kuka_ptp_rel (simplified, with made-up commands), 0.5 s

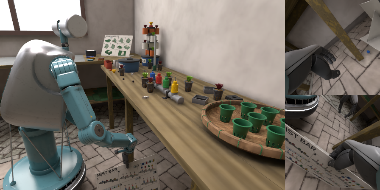R joints 36 32 -41 70 -124 51 111, 454 -264 281, -5 -29 -96, 17 94 -29, 0, tips 12 39 124, 22 51 125, 6 51 125. L joints 12 0 -41 70 -69 -39 87, 412 43 281, 17 1 -98, -98 -2 -17, 33, tips 15 -23 124, 24 -71 126, 6 -71 126. Torso joints 25. Base. Camera 120 -1061 1078, 46 82 -34, 87 -49 1

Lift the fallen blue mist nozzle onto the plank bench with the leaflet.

R: PTP_REL {A1 0.13, A2 -0.21, A3 0.14, A4 -1.85, A5 1.04, A6 -0.78, A7 -1.88}
R: SET_index({index_x 2.4, index_y 6.9, index_z 3.5})
R: SET_middle({middle_x 0.2, middle_y -3.6, middle_z -2.9})
L: GRIP(34.0)
